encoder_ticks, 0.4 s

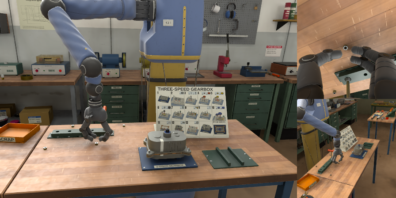R joints 89 55 -125 99 -55 -7 -117, 673 -454 21, 0 -1 -100, -36 -93 1, 22, tips 0 -23 159, 15 22 160, -15 22 160. Torso joints 917. Base. Camera 1659 -272 552, -95 6 -31, 6 100 2
3060,2677,622,3180,1426,1972,720,22,0,-23,159,15,22,160,-15,22,160,917,0,0,2048

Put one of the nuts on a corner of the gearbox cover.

3054,2676,630,3175,1424,1973,705,22,0,-23,159,15,22,160,-15,22,160,914,0,0,2048
